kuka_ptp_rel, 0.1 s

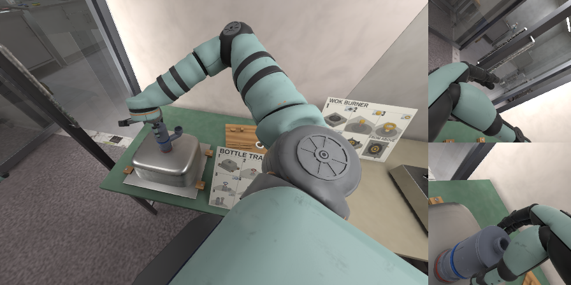R joints 100 55 -107 106 -145 88 -89, 519 -210 280, 0 -1 -100, 81 -59 0, 69, tips 13 -2 105, 18 80 105, 4 80 105. L joints 15 33 -6 131 47 -53 131, 480 149 432, 43 -90 10, -88 -39 27, 81, tips 13 10 103, 18 -89 104, 3 -89 105. Torso joints 325. Base. Head -46 49. Camera 72 -56 710, 42 -47 -78, -72 -70 4

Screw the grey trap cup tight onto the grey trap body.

R: GRIP(69.5)
